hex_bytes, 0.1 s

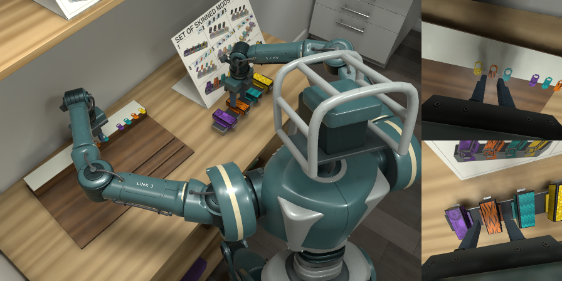R 69 999 934, -1 100 0, 62 0 78, 50. L -414 997 749, 1 100 1, 69 -1 73, 24. Base. Camera 1876, -2 80 60, 100 3 0

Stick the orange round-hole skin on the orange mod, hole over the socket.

7FF80282D8008008008AA7FF7FD82180C808800C82800800800
